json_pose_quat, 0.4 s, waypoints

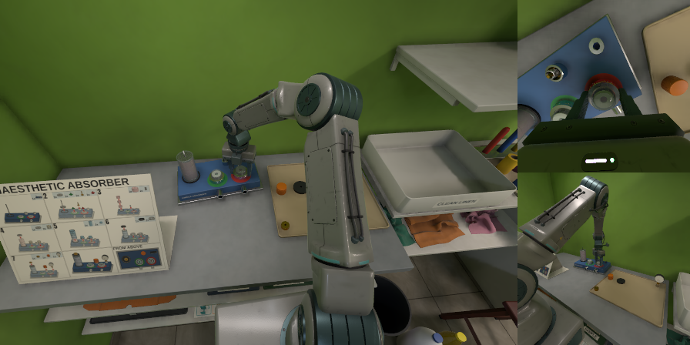R 618 116 70, 0 0 -100, -34 -94 0, 55. Base. Camera 3 139 723, 67 -10 -73, -15 -99 0
{"arm": {"position": [0.618, 0.116, 0.070], "rotation": [0.002, -0.985, 0.173, 0.000], "gripper": 0.055}, "base": [0.000, 0.000, 0.000]}

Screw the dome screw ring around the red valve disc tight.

{"arm": {"position": [0.617, 0.116, 0.070], "rotation": [0.001, -0.885, 0.465, 0.003], "gripper": 0.045}}
